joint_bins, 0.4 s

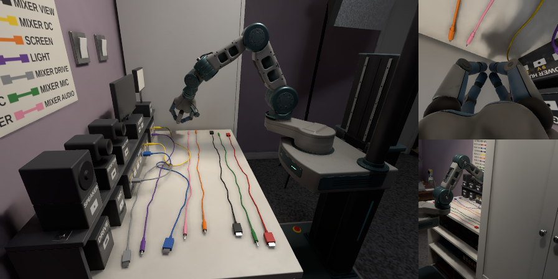R joints 54 -48 23 109 28 24 -11, 595 -332 88, 30 -46 -84, 92 -11 39, 13, tips 0 -16 158, 15 0 158, 0 16 157, -16 0 157. Torso joints 543. Base. Camera 553 721 430, -10 -91 -40, -99 10 1

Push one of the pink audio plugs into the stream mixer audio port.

123 121 139 118 160 150 171 20 128 128 128 128 128 128 128 128 128 128 128 128 128 128 128 128
